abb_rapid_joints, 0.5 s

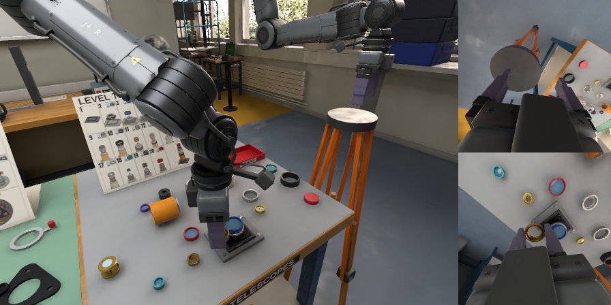R joints 24 42 -48 70 -59 -35 -134, 412 -353 921, 0 0 -100, -70 72 0, 41. L joints 10 -2 -8 92 0 -102 8, 487 184 1078, 0 0 -100, 0 -100 0, 94. Torso joints 724. Base. Camera 653 -564 1272, -61 63 -48, 74 68 -4
T_ROB_R: MoveAbsJ [23.6,41.7,-48.3,69.6,-59.3,-35.2,-134.3], vmax, fine, tool0;
T_ROB_R: g_MoveTo 40.8;
T_ROB_L: MoveAbsJ [10.3,-1.5,-7.6,91.9,-0.4,-102.4,8.2], vmax, fine, tool0;
T_ROB_L: g_MoveTo 94.0;
Set_torso [724.3];
Set_base [0.0,0.0,0.0];

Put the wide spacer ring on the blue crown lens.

T_ROB_R: MoveAbsJ [24.3,39.9,-53.1,75.9,-60.8,-38.5,-138.1], vmax, fine, tool0;
T_ROB_R: g_MoveTo 37.2;
T_ROB_L: MoveAbsJ [10.3,-1.5,-7.7,92.0,-0.4,-102.4,8.2], vmax, fine, tool0;
